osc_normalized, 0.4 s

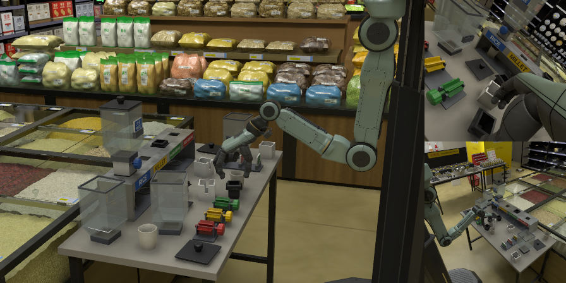R 482 -204 813, 0 0 -100, 95 -32 0, 65, tips 19 14 149, 30 98 150, 8 98 150, -14 49 79. Base. Camera 1031 1436 1512, -26 -91 -32, -96 28 -1

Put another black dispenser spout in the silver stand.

[-0.003, -0.006, -0.120, -0.002, -0.001, 0.014, 0.03, 0.000, 0.030, 0.000, 0.000, -0.032, 0.000, 0.000, -0.031, 0.000, 0.000, 0.000, 0.000, 0.000, 0.000, 0.000]
